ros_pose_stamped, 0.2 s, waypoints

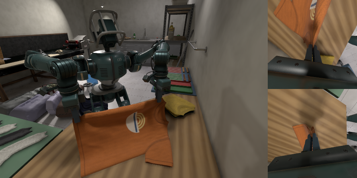R 549 -275 970, 0 0 -100, -100 6 0, 4. L 568 106 970, 1 1 -100, -100 5 -1, 4. Base. Camera 1012 -235 1300, -81 38 -44, 42 91 -1
right_pose: {position: {x: 0.5493, y: -0.2752, z: 0.9700}, orientation: {x: -0.687, y: 0.727, z: 0.000, w: 0.000}}
right_gripper: {position: 0.0042}
left_pose: {position: {x: 0.5681, y: 0.1064, z: 0.9699}, orientation: {x: -0.690, y: 0.723, z: -0.002, w: 0.007}}
left_gripper: {position: 0.0041}
base: {forward: 0.0000, left: 0.0000, turn_left: 0.000}

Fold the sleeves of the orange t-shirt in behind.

right_pose: {position: {x: 0.5448, y: -0.2747, z: 0.9597}, orientation: {x: -0.687, y: 0.727, z: -0.006, w: 0.004}}
right_gripper: {position: 0.0016}
left_pose: {position: {x: 0.5636, y: 0.1071, z: 0.9596}, orientation: {x: -0.691, y: 0.723, z: -0.007, w: 0.013}}
left_gripper: {position: 0.0009}
